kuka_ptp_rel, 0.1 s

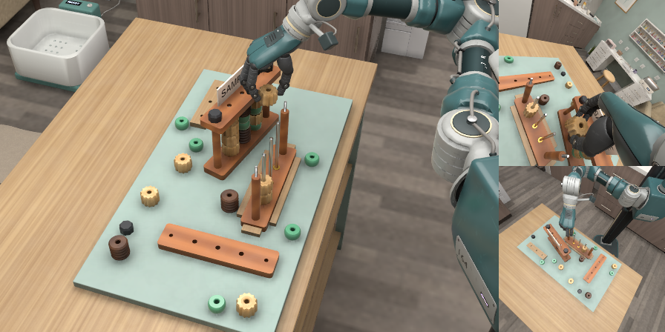R joints 85 121 -69 118 101 -67 -2, 318 -484 235, 0 0 -100, 100 1 0, 32, tips 15 21 124, 24 69 126, 6 68 125, -10 42 56, -22 41 52. Torso joints 631. Base. Camera 553 494 1064, -14 -68 -72, -98 20 0

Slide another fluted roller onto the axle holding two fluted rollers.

PTP_REL {A1 -1.15, A2 -0.87, A3 0.35, A4 3.56, A5 -2.62, A6 1.17, A7 5.05}
GRIP(17.9)
